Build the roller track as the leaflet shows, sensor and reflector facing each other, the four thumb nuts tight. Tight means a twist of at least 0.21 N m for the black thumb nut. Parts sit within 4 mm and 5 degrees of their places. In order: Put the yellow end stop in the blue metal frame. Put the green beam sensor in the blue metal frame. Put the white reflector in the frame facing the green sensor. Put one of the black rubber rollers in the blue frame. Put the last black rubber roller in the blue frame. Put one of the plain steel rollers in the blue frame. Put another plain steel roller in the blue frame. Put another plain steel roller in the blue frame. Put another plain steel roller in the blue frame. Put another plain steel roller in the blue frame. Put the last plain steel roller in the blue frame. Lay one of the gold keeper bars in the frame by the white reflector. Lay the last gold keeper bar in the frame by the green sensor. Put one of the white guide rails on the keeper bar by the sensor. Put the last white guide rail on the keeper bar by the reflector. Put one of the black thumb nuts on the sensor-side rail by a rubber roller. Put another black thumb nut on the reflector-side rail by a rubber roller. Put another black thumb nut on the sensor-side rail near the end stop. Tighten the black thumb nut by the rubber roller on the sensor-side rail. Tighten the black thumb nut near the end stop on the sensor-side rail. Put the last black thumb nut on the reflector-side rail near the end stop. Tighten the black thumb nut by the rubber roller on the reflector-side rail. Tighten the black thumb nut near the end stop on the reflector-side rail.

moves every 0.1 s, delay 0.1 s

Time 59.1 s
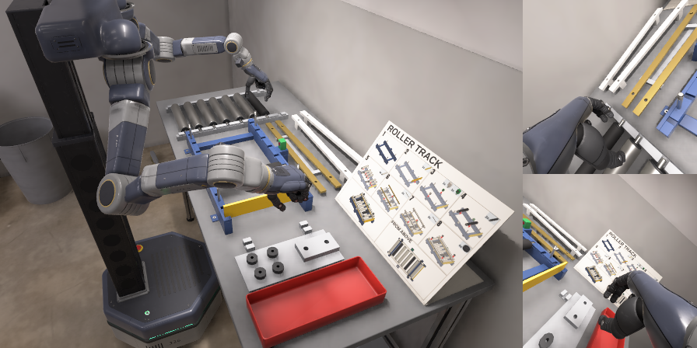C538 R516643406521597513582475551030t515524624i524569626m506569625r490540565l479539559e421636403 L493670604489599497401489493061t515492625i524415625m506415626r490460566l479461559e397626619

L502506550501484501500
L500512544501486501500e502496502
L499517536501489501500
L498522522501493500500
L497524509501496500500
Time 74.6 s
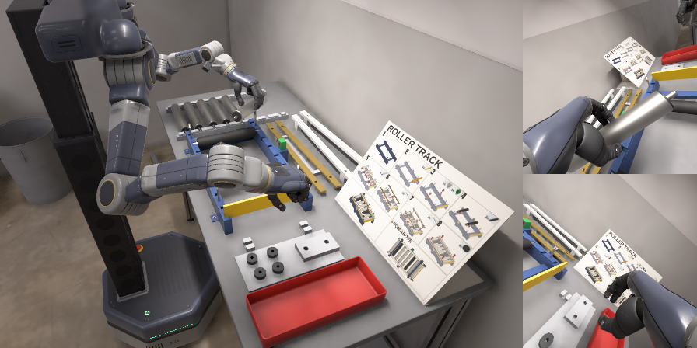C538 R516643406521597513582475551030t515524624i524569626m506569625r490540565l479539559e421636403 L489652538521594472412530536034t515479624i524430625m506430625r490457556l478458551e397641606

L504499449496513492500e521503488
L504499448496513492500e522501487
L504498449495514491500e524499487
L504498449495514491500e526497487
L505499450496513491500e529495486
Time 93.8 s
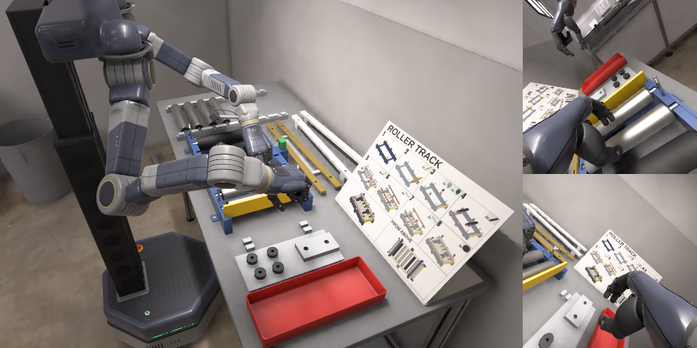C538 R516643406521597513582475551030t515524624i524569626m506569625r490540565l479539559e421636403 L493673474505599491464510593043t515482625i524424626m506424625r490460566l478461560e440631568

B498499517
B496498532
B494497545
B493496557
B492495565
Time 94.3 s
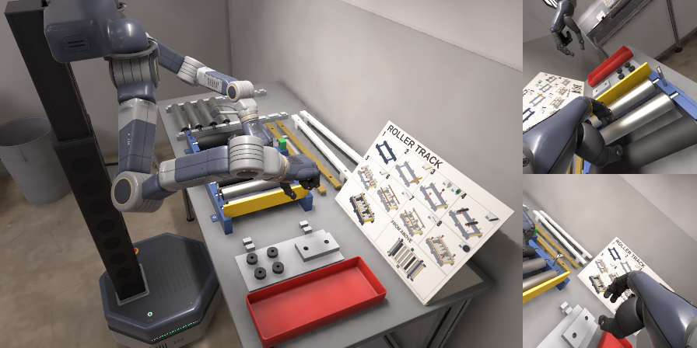C538 R526643422519597516575475562030t515524624i524569626m506569625r490540565l479539559e432636407 L494673487507599492452510587043t515482625i524424626m506424625r490460566l478461560e429631573

B492495570
B491495572
B491495571
B492495567
B493496560
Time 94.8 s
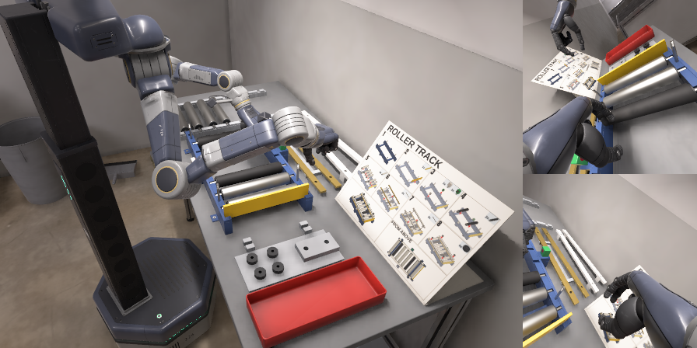C538 R538643459514597521556475579030t515524624i524569626m506569625r490540565l479539559e452636419 L491673513508599494431510572043t515482625i524424626m506424625r490460566l478461560e405631578

B494497551
B495497539
B497498524
B499499510
hold
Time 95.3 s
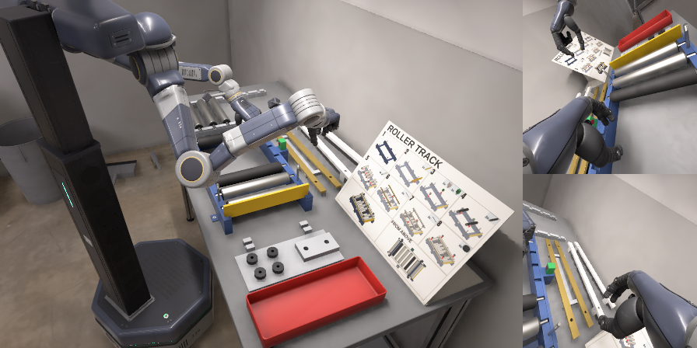C538 R541643477511597522545475586030t515524624i524569626m506569625r490540565l479539559e460636427 L487673524509599495423510562043t515482625i524424626m506424625r490460566l478461560e394631579

hold
hold
hold
L494500513500496501500t500504500i500496500m500496500
L489501527500491502500t500509500i500491500m500491500
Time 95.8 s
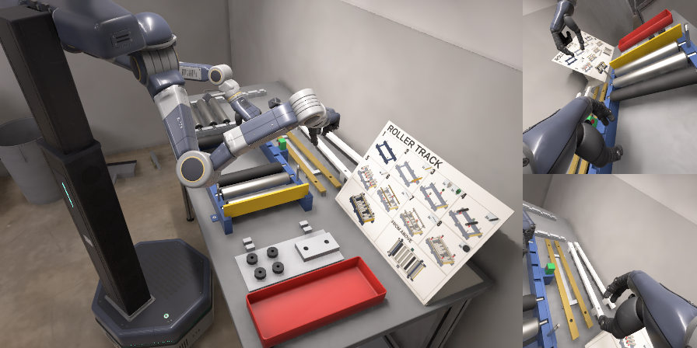C538 R541643477512597522546475585030t515524624i524569626m506569625r490540565l479539559e460636427 L486673526508600495421510561045t515483625i524423626m506423625r490460566l478461560e393631580

L485501539500487503500t500509500
L483502545501485504500m500495500
L483502548501484505500
L482502548501484505500e478502515
L482502549501484505500
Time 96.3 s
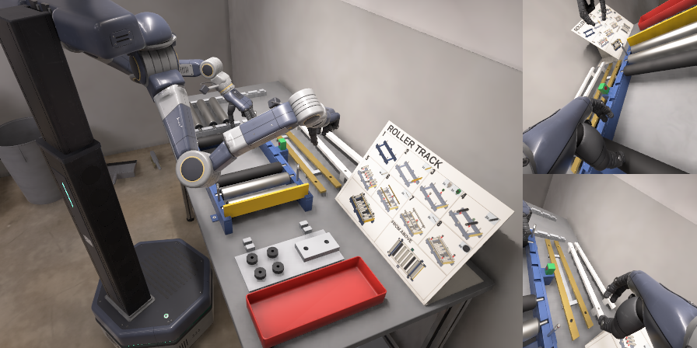C538 R541643477512597522546475585030t515524624i524569626m506569625r490540565l479539559e460636427 L478674548503600497408504539061t515492625i524415626m506415625r490460566l478461560e382635586

L482502549501484505500
L483502548500484505500
L483502548500484505500
L482502549501484505500
L482502549501484504500e485497509
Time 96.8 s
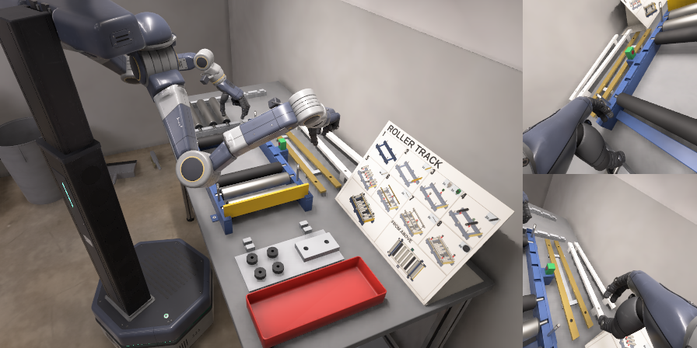C538 R541643477512597522546475585030t515524624i524569626m506569625r490540565l479539559e460636427 L469675574495600497401495510061t515492625i524415626m506415625r490460566l478461560e371636591

L482502549501484504500
L482501549501484505500
L483501548501484505500
L484502547501484504500
L484503542501486504500
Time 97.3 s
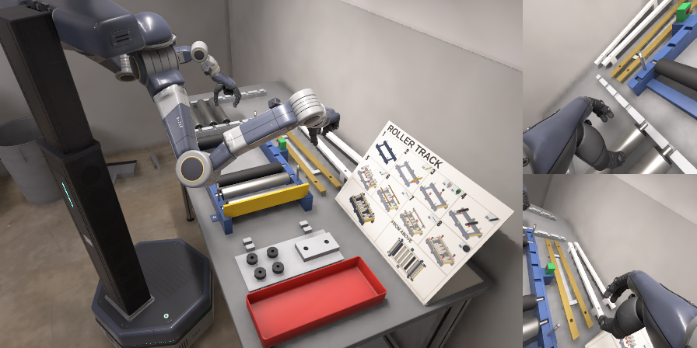C538 R541643477512597522546475585030t515524624i524569626m506569625r490540565l479539559e460636427 L458677603487599495404486477061t515492625i524415626m506415625r490460566l478461560e362635595

L486504536501488503500e496494507
L488511525500492502500
L491516514500495502500
L495511505
L498503501
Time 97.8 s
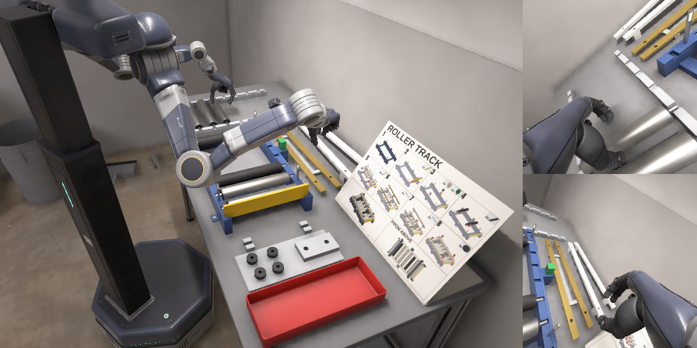C538 R541643477512597522546475585030t515524624i524569626m506569625r490540565l479539559e460636427 L452682615483598493409482463061t515492625i524415626m506415625r490460566l478461560e360635596

hold
hold
L495504500t500496500i500504500m500504500
L492510500501500499500t500495500i500505500m500505500
L492514499t500495500i500505500m500505500
L494515499t500496500i500505500m500505500
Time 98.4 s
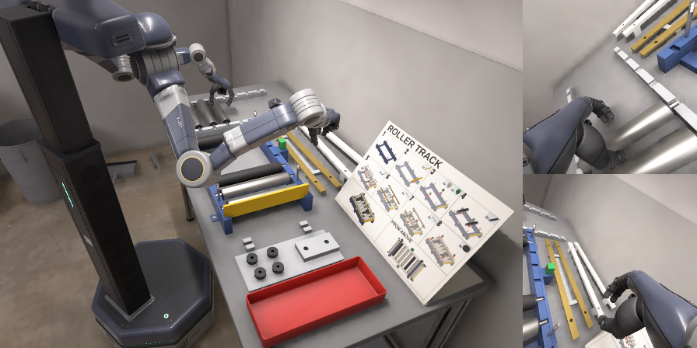C538 R541643477512597522546475585030t515524624i524569626m506569625r490540565l479539559e460636427 L451684615484598494409483463055t515489625i524419626m506418625r490460566l478461560e358636595

L496515499t500496500i500505500m500505500
L497513499t500496500i500506500m500505500
L497511499t500496500i500506500m500505500
L497509499t500496500i500506500m500505500
Lt500496500i500501500m500505500
